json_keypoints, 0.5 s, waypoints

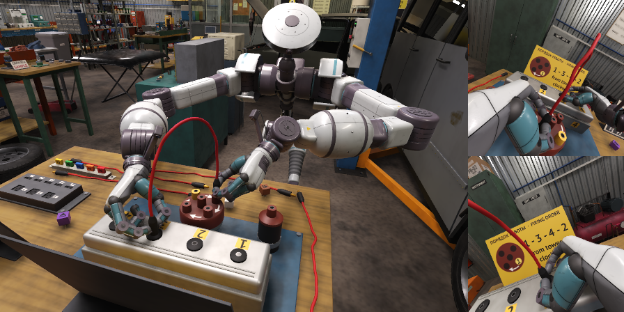R 1086 -140 123, 32 77 -55, 93 -36 5, 5, tips 27 38 133, 29 70 136, 8 56 79. L 909 -67 126, 31 -78 -55, -92 -38 2, 4, tips 24 -38 133, 28 -68 137, 9 -56 79. Base. Camera 1450 140 536, -85 -25 -47, -29 96 2
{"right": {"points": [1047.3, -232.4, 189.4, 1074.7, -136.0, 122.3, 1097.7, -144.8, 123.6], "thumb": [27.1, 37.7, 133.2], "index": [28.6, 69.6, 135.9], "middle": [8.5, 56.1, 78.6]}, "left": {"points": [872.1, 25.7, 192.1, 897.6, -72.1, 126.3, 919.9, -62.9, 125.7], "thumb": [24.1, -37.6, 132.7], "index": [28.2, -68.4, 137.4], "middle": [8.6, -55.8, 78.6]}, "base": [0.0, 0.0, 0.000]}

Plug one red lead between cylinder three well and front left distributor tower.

{"right": {"points": [1049.7, -232.5, 185.9, 1079.0, -137.3, 118.3, 1097.7, -144.4, 119.3], "thumb": [26.6, 56.0, 124.4], "index": [30.8, 50.8, 124.5], "middle": [8.5, 56.1, 78.7]}, "left": {"points": [875.3, 24.8, 189.6, 902.1, -71.8, 122.8, 920.5, -64.1, 122.2], "thumb": [25.7, -57.6, 123.8], "index": [31.5, -46.3, 123.3], "middle": [8.6, -55.8, 78.7]}, "base": [-0.4, 0.0, 0.000]}
